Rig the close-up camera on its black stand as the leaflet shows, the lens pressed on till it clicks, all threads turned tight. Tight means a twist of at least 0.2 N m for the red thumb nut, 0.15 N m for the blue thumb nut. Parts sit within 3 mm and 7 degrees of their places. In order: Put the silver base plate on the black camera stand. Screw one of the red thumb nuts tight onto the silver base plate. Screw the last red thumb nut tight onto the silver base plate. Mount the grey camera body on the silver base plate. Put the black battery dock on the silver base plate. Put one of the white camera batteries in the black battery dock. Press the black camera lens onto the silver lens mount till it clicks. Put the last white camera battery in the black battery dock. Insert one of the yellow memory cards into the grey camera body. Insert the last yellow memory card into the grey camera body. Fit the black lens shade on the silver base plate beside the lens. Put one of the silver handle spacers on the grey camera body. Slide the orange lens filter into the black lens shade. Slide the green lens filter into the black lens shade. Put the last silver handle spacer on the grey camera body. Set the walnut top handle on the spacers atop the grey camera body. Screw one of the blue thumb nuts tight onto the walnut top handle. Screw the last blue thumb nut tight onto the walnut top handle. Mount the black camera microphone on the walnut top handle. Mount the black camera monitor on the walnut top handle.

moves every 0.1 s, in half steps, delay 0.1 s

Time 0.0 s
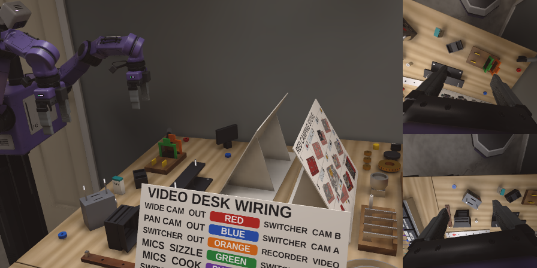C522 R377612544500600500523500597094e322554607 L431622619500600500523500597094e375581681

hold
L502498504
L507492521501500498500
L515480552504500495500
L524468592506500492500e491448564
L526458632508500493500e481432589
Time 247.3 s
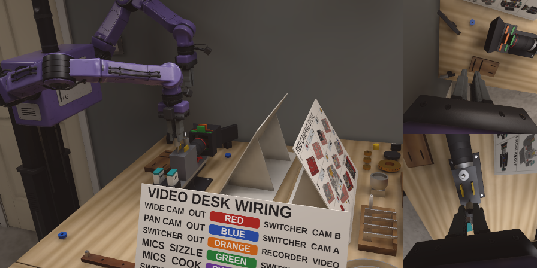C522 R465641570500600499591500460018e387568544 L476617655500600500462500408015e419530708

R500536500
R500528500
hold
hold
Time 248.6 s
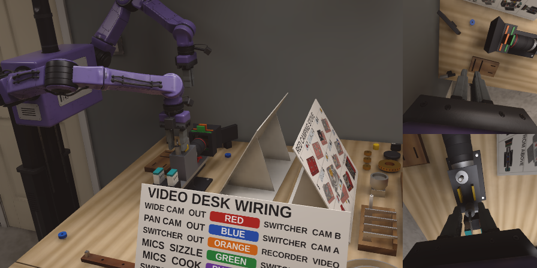C522 R465649570500600499591500460037e388572544 L476617655500600500462500408015e419531708

R481456465500516500500
R463470431500534500515
R447498398500550500500
R440516382500558500500
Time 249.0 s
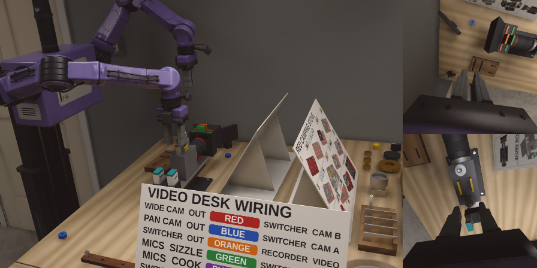C522 R463643566500600499588499453052e385569541 L477617655500600500462500408015e419531708

R436530377502562501500
R436534377502562501500
R438534378500562500500
R436534377499562502500
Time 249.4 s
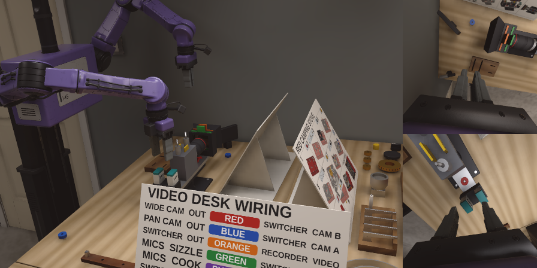C522 R453646546500600500567500426052e373569529 L476617654500600500462500408015e419531708

R436532377499562502500
R436534377499562502500
R436534377500562500500
R435534378500562500500
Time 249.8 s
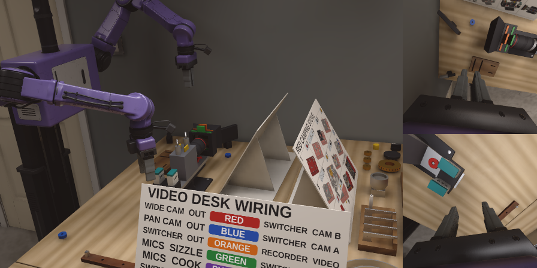C522 R441652523500600499533500405052e359573519 L476617655500600500462500408015e419531708

R436534377500562500500
R436534377499560502500
R436536377499560502500
R438540378499560502500
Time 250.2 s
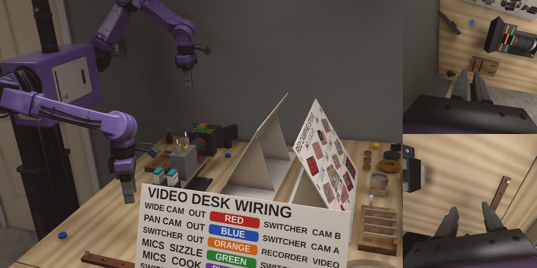C522 R430658503500600500497500400052e351577515 L476617655500600500462500408015e419531708

R442554386498558499500
R449570399498550499500
R463586431498534499500
R479594461498520499500
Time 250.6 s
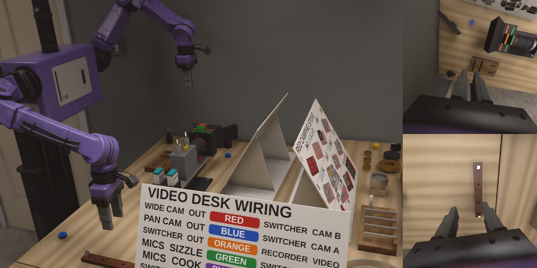C522 R420668484500600500466500406052e348583513 L476617655500600500462500408015e419530708

R493588487
R500572497
R500544500
hold
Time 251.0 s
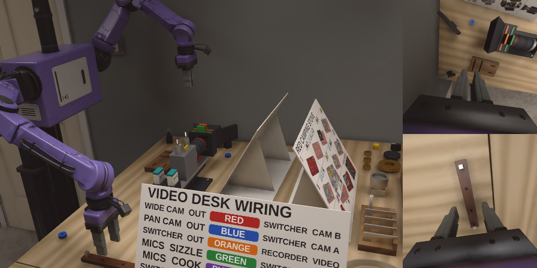C522 R418682481500600500460500408052e351589514 L477617655500600500462500408015e419530708

hold
hold
hold
R502500501
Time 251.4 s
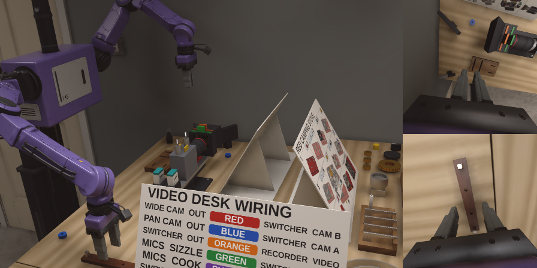C522 R418683481500600499460499408052e351589514 L476617655500600500462500408015e419530708

hold
hold
R502500501
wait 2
R502518501502498501500
R502536501
R502552501
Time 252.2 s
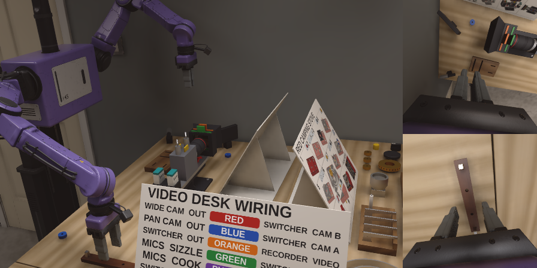C522 R418684481500600500461500408052e352589514 L476617655500600500462500408015e419530708

R502554501
R500544500
R500532500
hold
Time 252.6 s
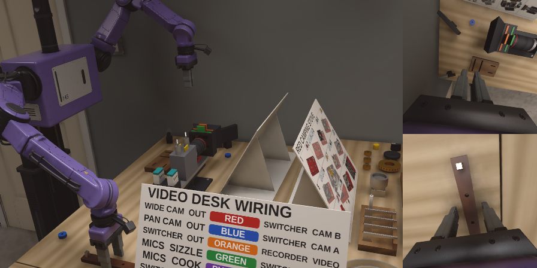C522 R419693481499600500461500408052e356595516 L476617655500600500462500408015e419530708

hold
R500502500
hold
hold
hold
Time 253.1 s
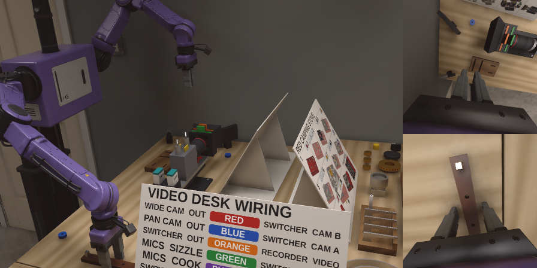C522 R419694481500600500461500408052e356596516 L476617655500600500462500408015e419530708

hold
hold
R498498499
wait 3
R500500500500500500460
R500500500500500500460
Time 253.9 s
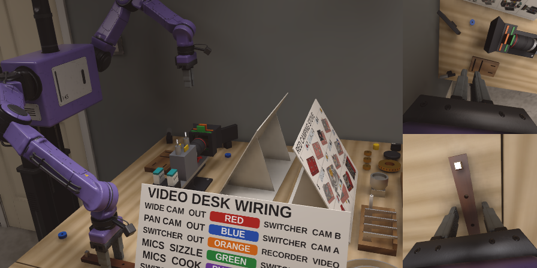C522 R419694481500600500461500408052e356596516 L476617655500600500462500408015e419530708

R500500500500500500460
R499500502500500500490
R499496502500500500490
R499474502500500500490
R500444500
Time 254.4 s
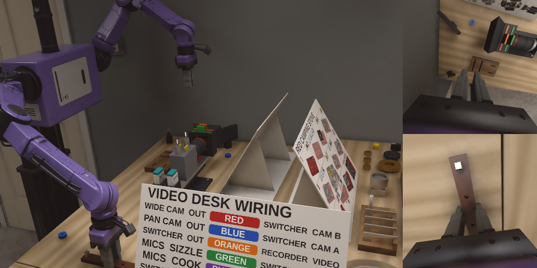C522 R418694481500600500461500408027e355595515 L476617655500600500462500408015e419531708

R500408500
R500382503
R499364502
R502358501
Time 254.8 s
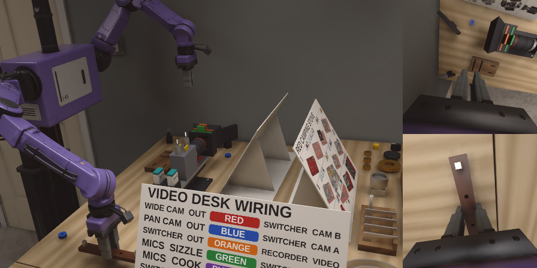C522 R419682481500600500461500408027e351589514 L476617655500600500462500408015e419531708

R502358504500498503500
R506360512500494503500
R514366531502486501500
R525380552502476501500
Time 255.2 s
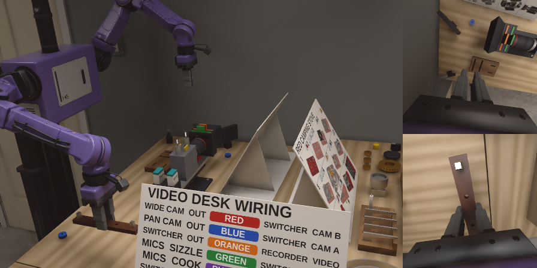C522 R419656482500600500463499407027e344576513 L476617655500600500462500408015e419531708

R540406582502464501500
R553434605499454502500
R562460619499446502500
R564474623500442500500
